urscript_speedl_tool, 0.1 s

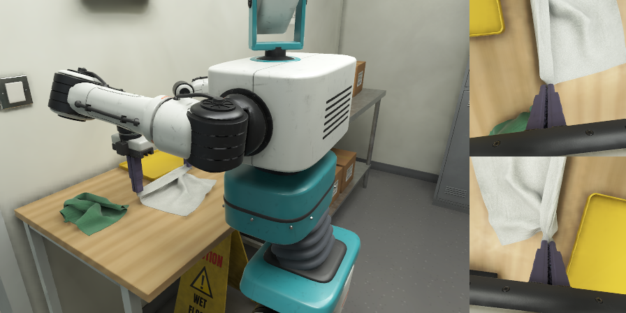R -171 482 1104, 1 100 0, -82 1 57, 2. L -303 481 915, 0 100 -1, 82 -1 -57, 2. Base. Camera 536, 0 38 92, 100 1 0

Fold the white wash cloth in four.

speedl(in_tool([0.000, 0.038, 0.028, 0.00, 0.00, 0.00]), a=5) # right
rq_move(253) # right
speedl(in_tool([0.004, -0.038, 0.024, 0.00, 0.00, 0.00]), a=5) # left
rq_move(255) # left
set_base([0.000, 0.000, 0.00])
